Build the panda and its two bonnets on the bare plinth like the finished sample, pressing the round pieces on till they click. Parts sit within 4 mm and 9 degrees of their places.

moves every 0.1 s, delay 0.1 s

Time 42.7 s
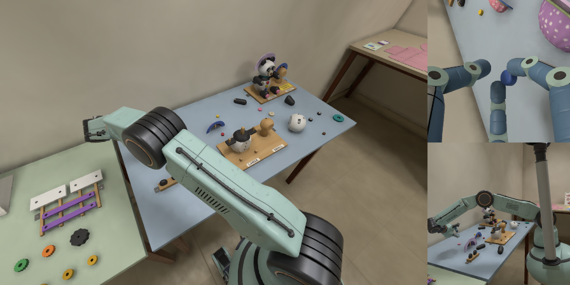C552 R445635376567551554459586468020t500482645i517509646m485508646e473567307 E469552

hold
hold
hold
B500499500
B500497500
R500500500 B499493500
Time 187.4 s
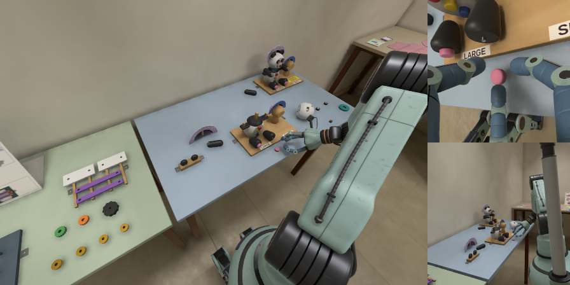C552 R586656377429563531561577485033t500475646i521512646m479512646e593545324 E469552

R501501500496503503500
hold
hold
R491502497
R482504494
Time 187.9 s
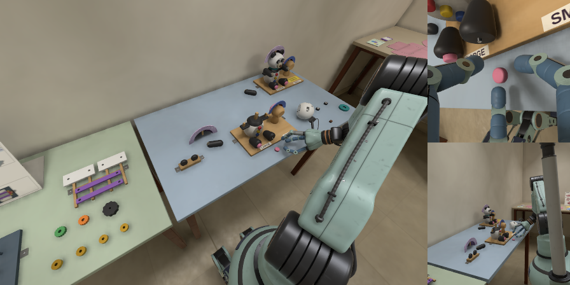C552 R586656376427562531557579476037t500474647i523514646m477513646e594547325 E469552

R478507493
R481510494
R489512497
R496513499t500506500i496497500m505497500
R500508500t500502500i499499500m502499500
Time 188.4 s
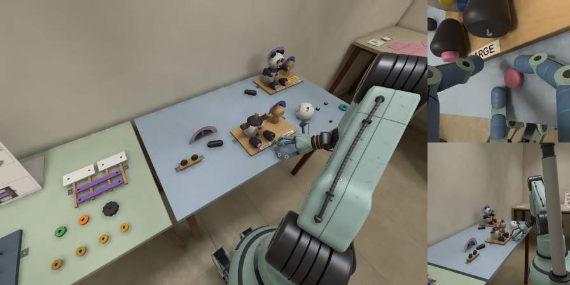C552 R577661373427562531557579476037t500474647i523514646m477513647e591547327 E469552

R501503500t500503499i497498499m503498499
R500502500t500502499i497500499m503500499
hold
Rt500502500
hold
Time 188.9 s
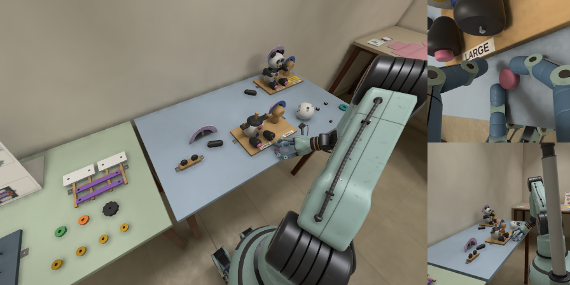C552 R577663373427562531557579476027t500479646i520510645m481509645e592548328 E469552

hold
R500500500i498501500
R500497500m502501500
R500493500
R500492500
R500493500
hold
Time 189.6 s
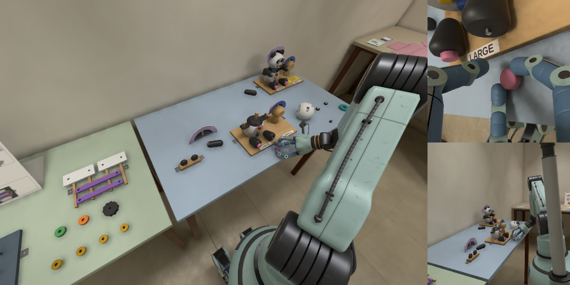C552 R578661373427562531557579476026t500480646i519511646m482510646e591546327 E469552

hold
hold
hold
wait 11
R500489500503498498500
R501480500506496496500
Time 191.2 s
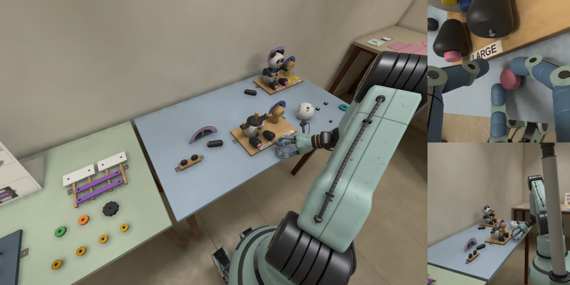C552 R577659373427562531557579477026t500480646i519511646m482510646e591546326 E469552

R500484499512491491500
R500493499518486487500
R501498499521484486500
R501499499521483485500
R501500499520483485500
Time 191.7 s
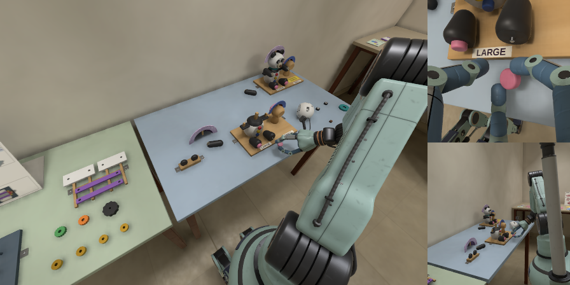C552 R578654373433566535573567514026t500480646i519511646m482510646e587539322 E469552

R500501499520483484500
R501502499520483484500
R501501499519483484500
R500501499518482483500
R500501500517482483500
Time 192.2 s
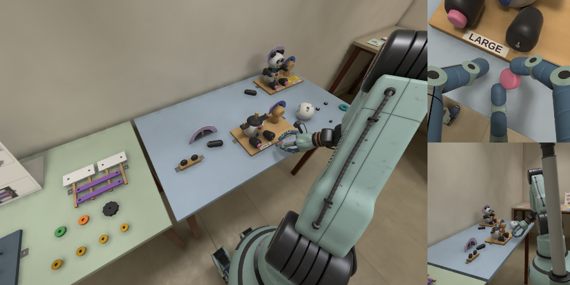C552 R579654372441570540575530558026t500480646i519511646m482510646e584535320 E469552

R500501500517481483500
R500502500517481482500
R500502500516481482500
R500502500516481482500
R500501500515481482500
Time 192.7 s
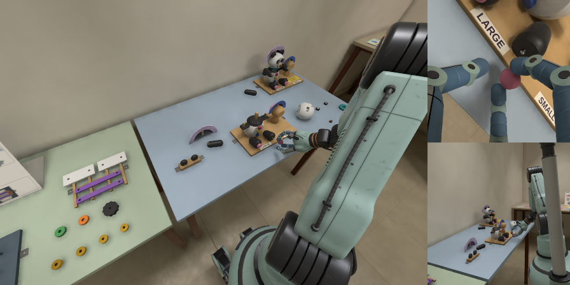C552 R579655373450574544552485584026t500480646i519511646m482510646e581532319 E469552

R499501500515480482500
R499502500514480482500
R499502501514480481500
R500501501513480480500
R499501501512480480500
